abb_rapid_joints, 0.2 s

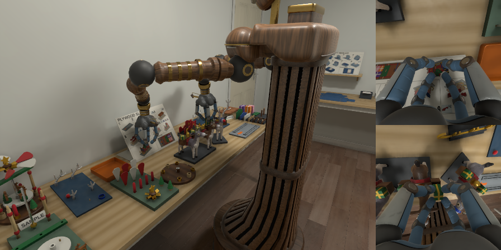R joints 16 87 -101 128 84 -92 -111, 407 23 214, 0 -17 -99, -73 -68 11, 30, tips 0 -25 179, 25 -1 179, 0 25 179, -25 0 179. L joints 59 93 -117 105 86 -63 -4, 628 374 112, -1 0 -100, -65 76 0, 34, tips 0 27 178, 27 0 179, 0 -26 178, -26 0 179. Torso joints 386. Base. Camera -379 1232 711, 58 -73 -35, -79 -61 -2
T_ROB_R: MoveAbsJ [15.8,87.1,-101.4,127.7,84.0,-92.0,-110.7], vmax, fine, tool0;
T_ROB_R: g_MoveTo 29.7;
T_ROB_R: Set_thumb [0.0,-24.8,178.6];
T_ROB_R: Set_index [24.9,-0.8,178.7];
T_ROB_R: Set_middle [0.1,24.5,179.4];
T_ROB_R: Set_ring [-24.7,0.2,178.8];
T_ROB_L: MoveAbsJ [59.4,92.7,-116.9,104.9,85.7,-63.5,-4.0], vmax, fine, tool0;
T_ROB_L: g_MoveTo 33.6;
T_ROB_L: Set_thumb [0.0,26.9,178.3];
T_ROB_L: Set_index [26.8,0.2,178.7];
T_ROB_L: Set_middle [-0.1,-26.4,178.4];
T_ROB_L: Set_ring [-26.2,0.3,178.6];
Set_torso [386.0];
Set_base [0.0,0.0,0.0];

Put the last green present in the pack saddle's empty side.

T_ROB_R: MoveAbsJ [16.3,86.9,-101.4,127.8,83.7,-91.7,-110.9], vmax, fine, tool0;
T_ROB_R: g_MoveTo 15.0;
T_ROB_R: Set_thumb [0.0,-20.2,176.3];
T_ROB_R: Set_index [17.9,-0.4,175.5];
T_ROB_R: Set_middle [0.1,16.5,175.3];
T_ROB_R: Set_ring [-17.4,0.0,175.7];
T_ROB_L: g_MoveTo 34.1;
T_ROB_L: Set_thumb [0.0,27.0,178.3];
T_ROB_L: Set_index [27.1,0.2,178.4];
T_ROB_L: Set_middle [-0.1,-26.8,178.5];
T_ROB_L: Set_ring [-26.5,0.3,178.7];
Set_base [0.0,0.1,0.0];
